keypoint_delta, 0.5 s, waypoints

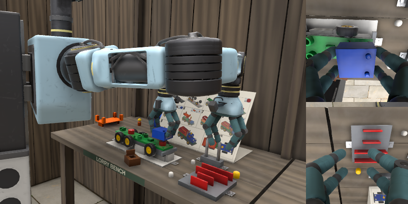R 212 229 676, 0 100 0, -74 0 67, 34, tips 18 -25 131, 19 25 131, -19 25 131, -19 -25 131. L 51 273 908, -1 100 0, 75 1 -66, 55, tips 18 34 131, 19 -37 131, -19 -37 131, -19 35 131. Base. Camera 389, 1 18 98, 100 -4 0

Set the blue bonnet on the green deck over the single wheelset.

R500500501503500496496500502i500500500m500500500r500499501 L500505501492498509515500490t500493499i500511499m500511499r500490499 B500500500
